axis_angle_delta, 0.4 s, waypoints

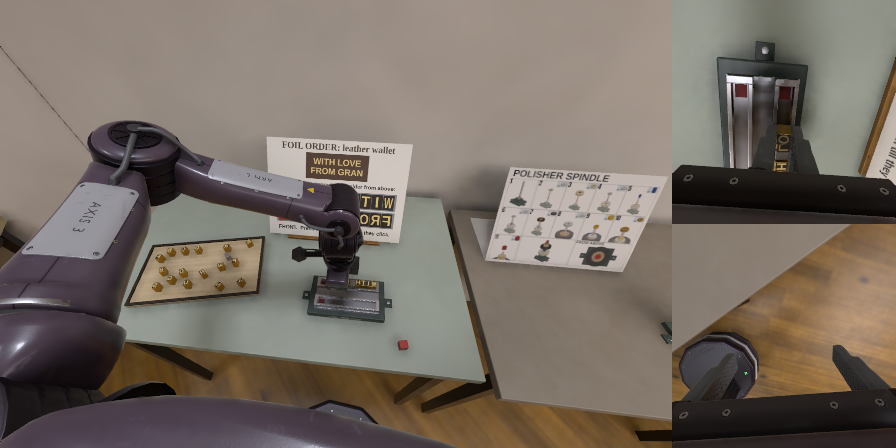R 223 -640 85, 0 0 -100, -39 -92 0, 110. L 446 69 67, 14 2 -99, 99 9 14, 16. Base. Head 11 49. Camera 132 13 652, 64 13 -75, 20 -98 0

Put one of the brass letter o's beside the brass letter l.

right position: 0.0 0.0 0.0; rotation: -0.98 -0.20 0.01 0.1
left position: 0.1 -0.2 -0.7; rotation: -0.09 1.00 0.01 5.7; gripper: 0.0
base: 0.0 0.0 0.0
head: -0.2 0.0
